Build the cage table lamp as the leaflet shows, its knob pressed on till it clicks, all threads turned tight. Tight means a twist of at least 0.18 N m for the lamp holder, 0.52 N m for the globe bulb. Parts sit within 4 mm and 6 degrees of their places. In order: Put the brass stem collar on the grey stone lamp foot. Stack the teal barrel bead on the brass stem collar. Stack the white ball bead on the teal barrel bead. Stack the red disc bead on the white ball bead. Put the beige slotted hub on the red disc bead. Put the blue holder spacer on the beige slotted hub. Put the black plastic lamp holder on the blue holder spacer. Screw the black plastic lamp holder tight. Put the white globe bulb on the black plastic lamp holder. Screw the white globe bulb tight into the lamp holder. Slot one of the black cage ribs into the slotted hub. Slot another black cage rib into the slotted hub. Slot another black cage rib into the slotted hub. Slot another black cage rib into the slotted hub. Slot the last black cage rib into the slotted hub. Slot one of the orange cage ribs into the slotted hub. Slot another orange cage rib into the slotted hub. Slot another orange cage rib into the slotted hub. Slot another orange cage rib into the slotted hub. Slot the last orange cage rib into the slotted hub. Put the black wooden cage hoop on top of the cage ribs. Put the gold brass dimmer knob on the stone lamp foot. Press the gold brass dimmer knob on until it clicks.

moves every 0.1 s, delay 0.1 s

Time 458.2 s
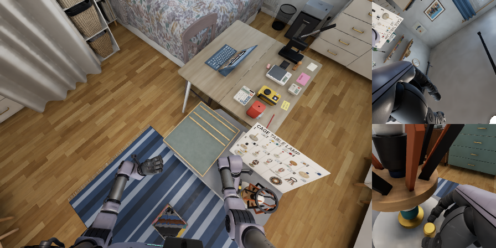C569 R585741236551584481452509413014t516526624i522567626m505545563r488543556l472540551e551652209 L467652265515402490407490465009t515470624i522437626m505457574r489460566l473462559e423649195 E505569

Rm500498507r500497507l500499504
Rt499500500m500499507r500498506l500499504
Rm500500506r500499504l500499504
R500499501500502500500m500501504r500500503l500499504
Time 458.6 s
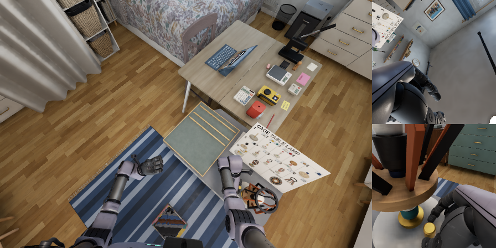C569 R585741236551584481452509413013t515526624i522567626m505542571r489540563l473539556e551652209 L467652265515402490407490465009t515470624i522437626m505457574r489460566l473462559e423649195 E505569

R500499501501504499500
R500498501501505499500l500499501
R500497500501507499500
R500496501502511499500
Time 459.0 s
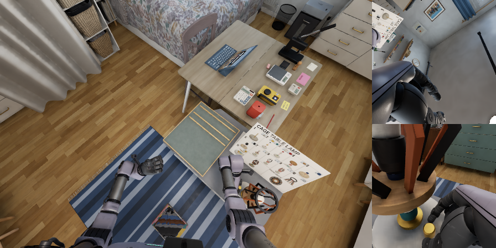C569 R585740236550584478447510416014t515526624i522567626m505543574r489540566l473538559e552652209 L467652265515402490407490465009t515470624i522437626m505457574r489460566l473462559e423649195 E505569

R501495501503513499500
R501494501503515499500
R501495501503515499500
R500496501502513499500
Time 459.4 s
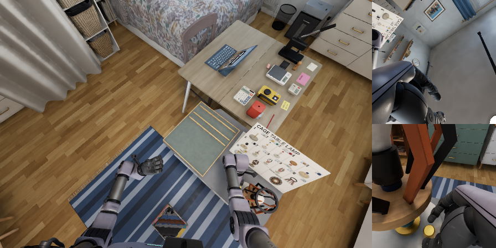C569 R585738236547584472432515429014t515526624i522567626m505543574r489540566l473537559e555652208 L467652265515402490407490465009t515470624i522437626m505457574r489460566l473462559e423649195 E505569

R500497500502509499500
R500498500501505499500
R500499500501503500500t500504500i499496500
R500499501501503500500t500505500i499494500
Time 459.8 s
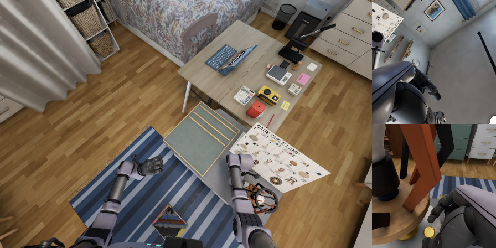C569 R585737236545584469424517438014t515526624i522567626m505543574r489540566l473537559e558652206 L467652265515402490407490465009t515470624i522437626m505457574r489460566l473462559e423649195 E505569

R500499500500502500500t500505500
Rt500504500i499494500
Rt500504500i499494500
Rt500504500i499494500
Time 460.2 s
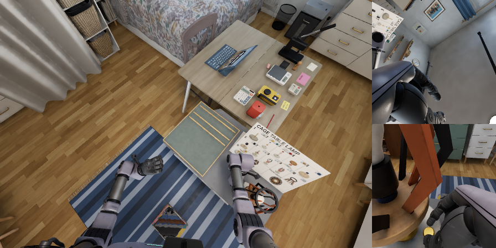C569 R585736236544584468422518439004t515532624i522560626m505543574r489540566l473537559e559652206 L467652265515402490407490465009t515470624i522437626m505457574r489460566l473462559e423649195 E505569

Rt500504500i499493500
Rt500505500i499493500
Rt500505500
Rt500505500
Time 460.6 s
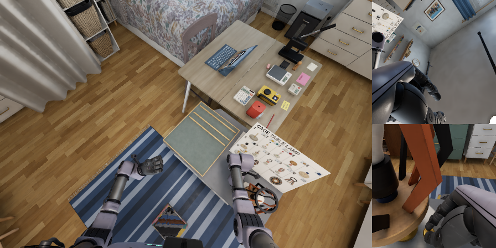C569 R585736236544584468422518439000t515537624i521551626m505543574r489540566l473537559e559652206 L467652265515402490407490465009t515470624i522437626m505457574r489460566l473462559e423649195 E505569

Rt500505500
Rt501503499i500497499
Rt501509497i499490497m500500499r500500499l500500499
Rm500500497r500500497l500500497
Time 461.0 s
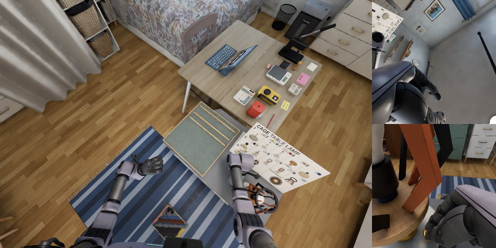C569 R585736236544584468422518439000t515540625i521551626m505543574r489540566l473537559e559652206 L467652265515402490407490465009t515470624i522437626m505457574r489460566l473462559e423649195 E505569

Rt501504498i500495498
R500501500t501504499m500500497r500500497l500500497
R500502500m500500497r500500497l500501498
R500503500t501504499i500496499r500501498
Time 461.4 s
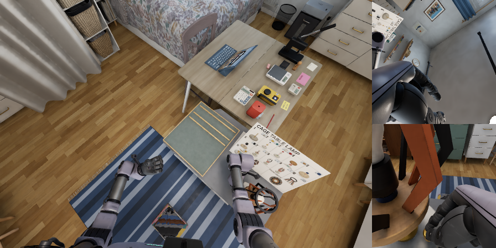C569 R585737236544584468422518439000t514540624i521550625m505544570r489540562l473537556e559652206 L467652265515402490407490465009t515470624i522437626m505457574r489460566l473462559e423649195 E505569

R500503500
R500504500t501509497i499491497
R500506500t503516494i499485493m500501498r500501499l500501499
R500507500t502514495i499488495r500501498l500501498
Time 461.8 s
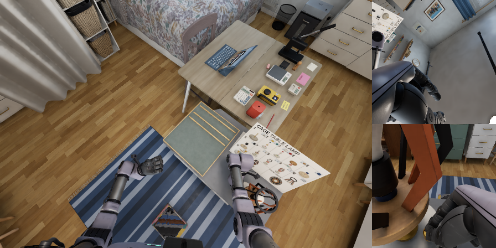C569 R585737236544584468422517439000t514540624i520548625m505544568r488541561l473538555e559652207 L467652265515402490407490465009t515470624i522437626m505457574r489460566l473462559e423649195 E505569

R500508500t503515495i499486494m500500497r500501497
R500500500500500500500t502509497i499492497r500500498
R500500500501500500500i499493497m500500501r500499501l500500501
Rt502503499i500501500m500500503r500499503l500499502
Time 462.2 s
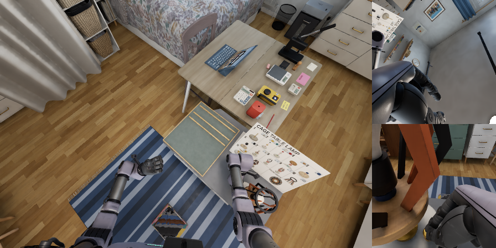C569 R584737236544584467422517439000t513540624i520547625m505544565r488542558l472539553e558652207 L467652265515402490407490465009t515470624i522437626m505457574r489460566l473462559e423649195 E505569

Rt502504499m500500505r500499505l500499503
Rt502505499i500499500m500499505r500499504l500499503
Rt502506499r500499503l500499503
R500499500m500500502 Li500499500
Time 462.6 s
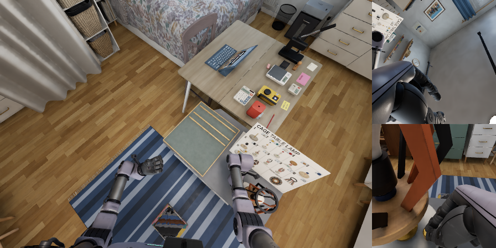C569 R585737236544584468422518439000t514540625i521549625m505543571r489540563l473538556e558652207 L467652265515402490407490465009t515470624i522437626m505457574r489460566l473462559e423649195 E505569

R498495500t502510497i499493497m500500499l500500501 Lt500504500i500496500
R496488502t502511496i499490496m500500498r500501498l500501498 Lt500507500i501492500
R492482506t503516494i499485493m500500497r500500497l500500498 Lt500510500i501490500
R489479509t504518493i499483492m500500497r500500497l500500498 Lt500510500i501490500
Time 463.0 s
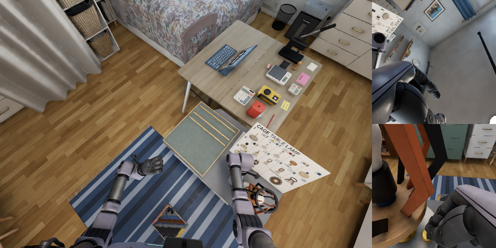C569 R583734237544584468422518439000t513542624i521549625m505543570r489541563l473538557e558652205 L467652265515402490407490465016t515475624i522432626m505457574r489460566l473462559e423649195 E505569

R486482511m500500497r500500497l500500498
R485487513m500500497r500501497l500500498 Lt500504500
R482493517t505516494m500500497l500501498
R480498520500500500500t505514495i499487494m500500497r500501497l500501498
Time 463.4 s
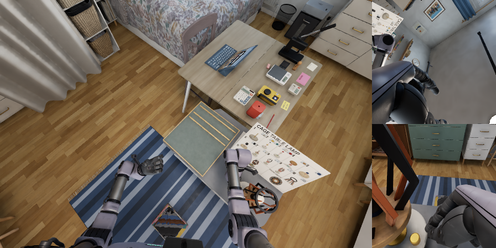C569 R577727242544584468422518439000t512544624i520548625m505543567r488541559l473538554e554653205 L467652265515402490407490465028t515483624i523424626m505457574r489460566l473462559e423649195 E505569

R479500521t503504499i500496499m500500497l500501498
R480500521t503502499i500498499m500501498
R481500520t502496500i500505501m500500501r500500501l500499500
R481500520t502483500i502517502m500500506r500499505l500499504
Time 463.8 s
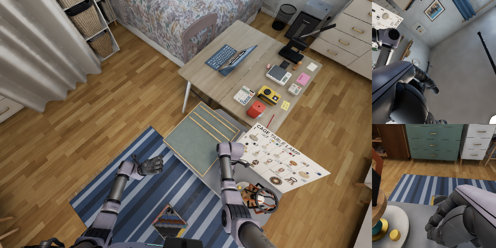C569 R569727251544584468422518439000t513542624i521550625m505544563r488542556l472539552e548651214 L467652265515402490407490465029t515484624i523424626m505457574r489460566l473462559e423649195 E505569

R484500516t501475500i502527501m500500508l500500506
R487500512t500477500i502524500m500501507r500499506l500500506
R493500506t500486500i501514499m500500506r500499506l500499504
hold
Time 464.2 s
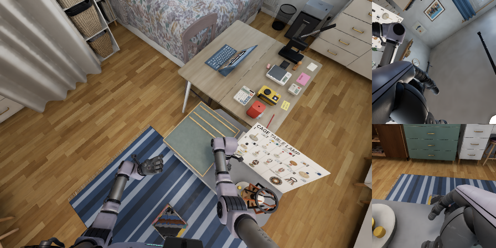C569 R562727257544584468422518439026t514518624i523576626m505544572r489540563l473538558e544649221 L467652265515402490407490465029t515484624i523424626m505457574r489460566l473462559e424649195 E505569

Ri500501499
R501500500t501500500i500499499
Rt501501500i500499500
hold
hold
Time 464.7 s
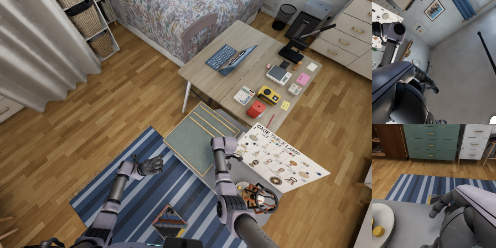C569 R562726257544584468422518439030t515515624i523577625m505543575r489540566l473537560e544649222 L467652265515402490407490465029t515484624i523424626m505457574r489460566l473462559e423649195 E505569

hold
hold
hold
hold
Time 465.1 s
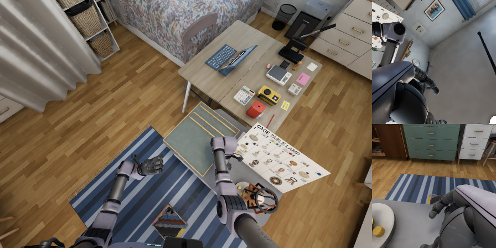C569 R562726257544584468422518439029t515516624i523577626m505543575r489540566l473537560e544649222 L467652265515402490407490465029t515484624i523424626m505457574r489460566l473462559e423649195 E505569

hold
hold
hold
hold
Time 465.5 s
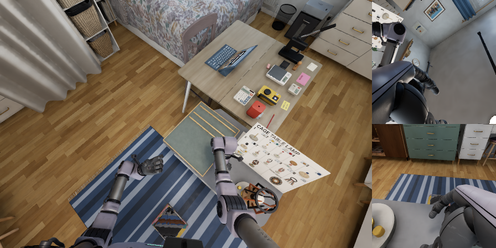C569 R562726257544584468422518439029t515516624i523577626m505543575r489540566l473537560e544649222 L467652265515402490407490465029t515484624i523424626m505457574r489460566l473462559e423649195 E505569

done
